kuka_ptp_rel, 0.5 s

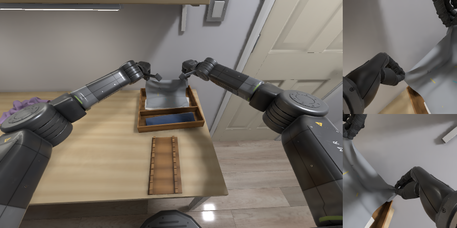R joints 98 23 -89 57 52 -30 33, 811 -122 145, 49 4 -87, 81 34 47, 0, tips 15 38 125, 22 50 125, 3 48 126, -13 47 122, -28 49 109. L joints 93 20 -79 64 31 -46 47, 794 95 148, 49 4 -87, -86 21 -47, 0, tips 14 -39 124, 21 -47 124, 4 -50 126, -12 -47 122, -28 -49 109. Torso joints 175. Base. Head -3 36. Camera 171 -5 496, 69 -4 -72, -5 -100 1

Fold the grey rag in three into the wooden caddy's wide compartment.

R: PTP_REL {A1 -0.95, A2 2.56, A3 0.07, A4 5.37, A5 -1.62, A6 -2.79, A7 2.67}
L: PTP_REL {A1 -0.47, A2 1.97, A3 -1.48, A4 4.48, A5 1.03, A6 -2.26, A7 2.30}
